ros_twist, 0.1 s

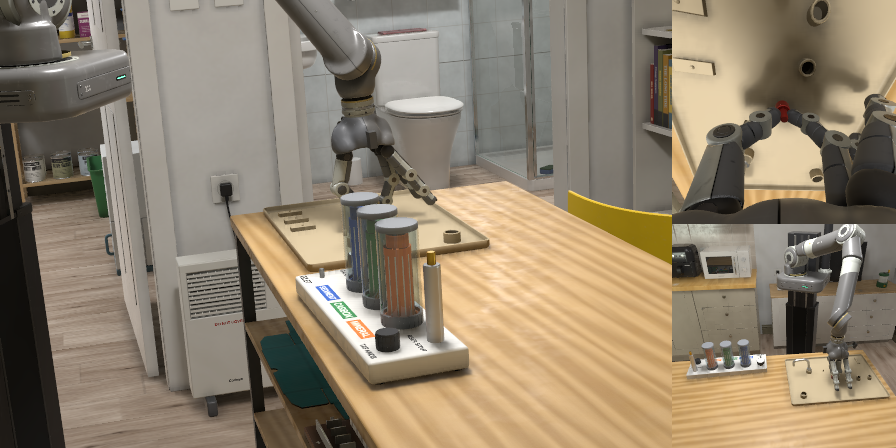R 512 353 44, 4 3 -100, 85 53 5, 5, tips 0 -16 175, 30 109 169, 0 13 178, -30 109 169. Base. Camera 951 -1618 534, -24 94 -25, 97 23 -7

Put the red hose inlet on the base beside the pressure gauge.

twist: {linear: {x: 0.000, y: 0.002, z: 0.007}, angular: {x: 0.00, y: 0.00, z: 0.00}}
gripper: {position: 0.000}
thumb: {thumb_x: 0.000, thumb_y: 0.000, thumb_z: 0.000}
index: {index_x: 0.000, index_y: -0.014, index_z: 0.006}
middle: {middle_x: 0.000, middle_y: 0.000, middle_z: 0.000}
ring: {ring_x: 0.000, ring_y: 0.000, ring_z: 0.000}
cmd_vel: {linear: {x: 0.000, y: 0.000}, angular: {z: 0.00}}
